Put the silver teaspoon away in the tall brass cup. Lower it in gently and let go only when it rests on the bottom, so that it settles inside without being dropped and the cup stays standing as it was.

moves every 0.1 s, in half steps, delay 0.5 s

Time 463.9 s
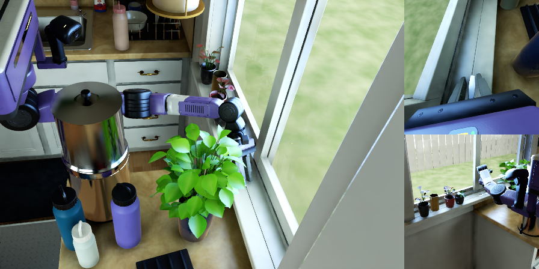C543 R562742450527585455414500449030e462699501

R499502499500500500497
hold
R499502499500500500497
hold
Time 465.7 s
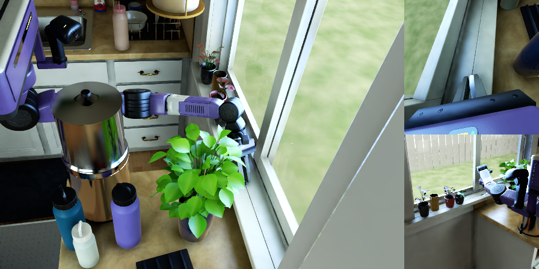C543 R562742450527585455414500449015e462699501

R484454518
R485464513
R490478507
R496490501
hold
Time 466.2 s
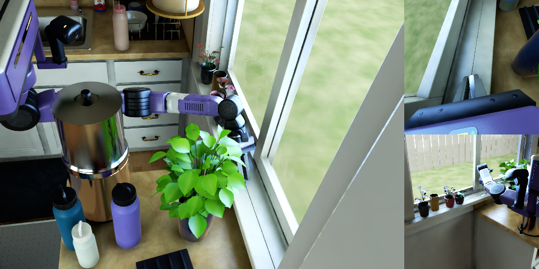C543 R561738451527585455414500449015e462699502

hold
hold
hold
hold
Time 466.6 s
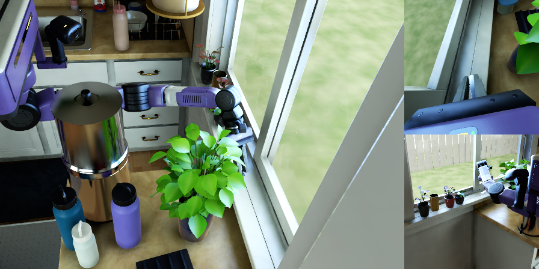C543 R559732454527585455414500449015e461696506

R499496496
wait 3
R495490507499498499500
R494482517499498496500
R489468529498496491500
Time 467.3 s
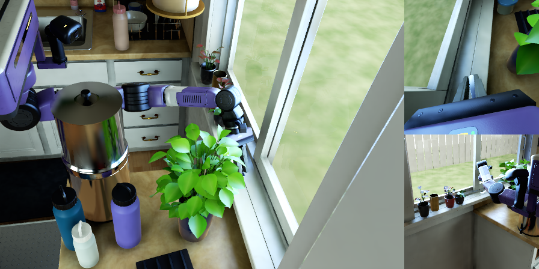C543 R559732453527585454414500449015e461696506

R485458540495492488500e477518558
R480446556492490485500
R478438566492490483500
R481434574491486478500
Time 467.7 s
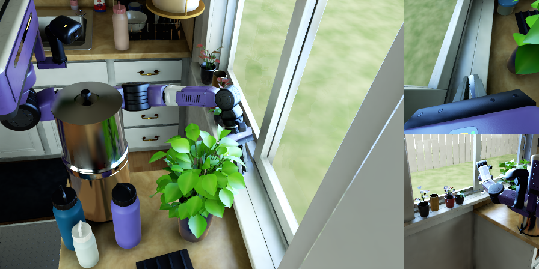C543 R559731454528584454415500448015e461696507

R484438577490484477500
R486438583490484474500
R488440584490484471500
R489442586489482470500
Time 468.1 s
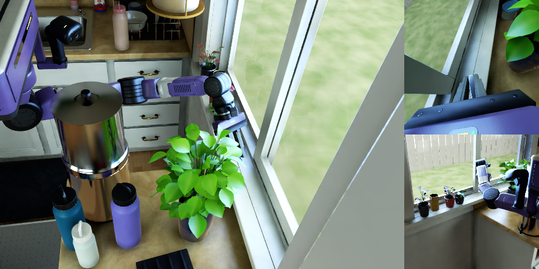C543 R556722465539579453418507442015e455699520

R490446587487482471500
R490446587487482471500
R490444587489480470500
R490442587489480470500
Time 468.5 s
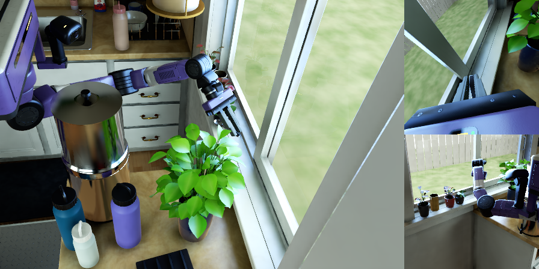C543 R553708482559567454428517432015e444703537

R490444587489480470500
R489444589489480470500
R487444587487482468500
R486444589487482468500
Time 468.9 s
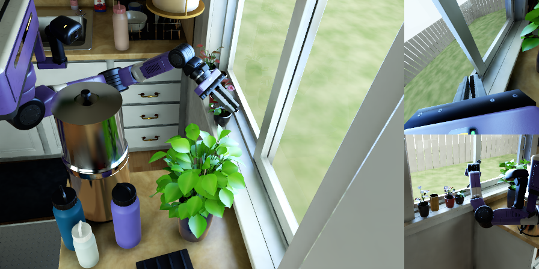C543 R551697502578547459443524421015e432712548

R487444590489480470500
R487446587489480470500
R486452583489480470500
R485462579489480470500
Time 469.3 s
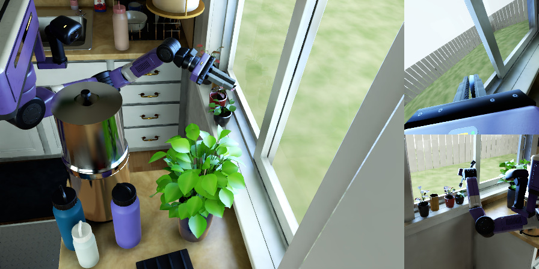C543 R548685522592525468462527412015e422720553

R485474570489480470500
R486488562487480468500e504568453
R487500555487480468500e516578434
R488512549489480470500e516576429
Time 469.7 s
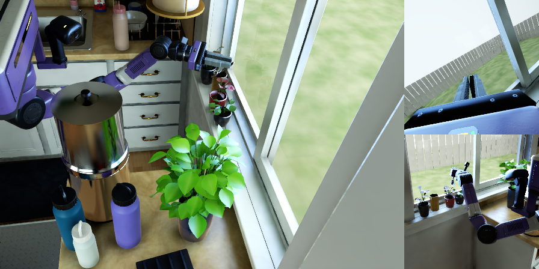C543 R546674542598501481481526405015e416728553

R488518546489478470500e515566430
R488518546487478468500e510556437
R487518545489480470500e504542451
R487520545489482470500
